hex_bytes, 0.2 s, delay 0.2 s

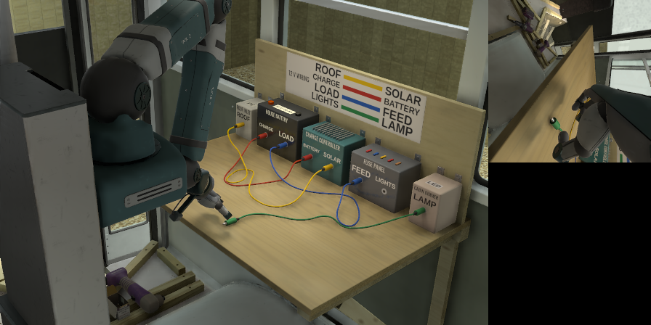R -39 772 1310, 66 74 16, -35 12 93, 30, tips 16 15 107, 16 78 107, 6 43 74. Base. Camera 806, 0 44 90, 100 -1 0

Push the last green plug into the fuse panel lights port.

7F17FA8E183A80983FBFF8058347F88037B7801800800800800800800
